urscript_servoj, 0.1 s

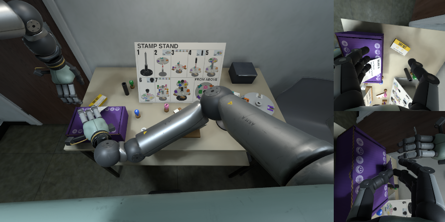R joints 66 -8 -118 97 36 -71 82, 457 290 148, 76 55 -35, 42 0 91, 0, tips 0 1 141, 23 29 147, 0 13 143, -23 29 147. L joints 114 46 -127 88 -70 15 -51, 583 361 169, 3 1 -100, 100 -3 3, 90, tips 0 55 146, 23 -53 147, 0 -53 147, -23 -53 147. Torso joints 755. Base. Head -3 56. Camera 126 0 669, 56 -3 -83, -5 -100 0
servoj([1.1558, -0.1313, -2.0579, 1.6994, 0.6246, -1.2314, 1.4269]) # right
rq_move(255) # right
set_thumb([0.000, 0.001, 0.141]) # right
set_index([0.023, 0.029, 0.147]) # right
set_middle([0.000, 0.013, 0.143]) # right
set_ring([-0.023, 0.029, 0.147]) # right
servoj([1.9845, 0.7993, -2.2145, 1.5446, -1.2180, 0.2586, -0.8910]) # left
rq_move(73) # left
set_thumb([0.000, 0.055, 0.146]) # left
set_index([0.023, -0.053, 0.147]) # left
set_middle([0.000, -0.053, 0.147]) # left
set_ring([-0.023, -0.053, 0.147]) # left
set_torso([0.755])
set_base([0.000, 0.000, 0.0000])
set_head([-0.0515, 0.9774])

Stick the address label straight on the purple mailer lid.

servoj([1.0543, -0.0847, -1.9440, 1.7174, 0.5028, -1.2060, 1.4370]) # right
set_thumb([0.000, 0.013, 0.134]) # right
set_middle([0.000, -0.003, 0.136]) # right
set_ring([-0.023, 0.030, 0.147]) # right
servoj([1.9408, 0.7355, -2.1738, 1.5626, -1.2051, 0.2399, -0.8015]) # left
rq_move(72) # left
set_base([0.000, 0.000, -0.0001])
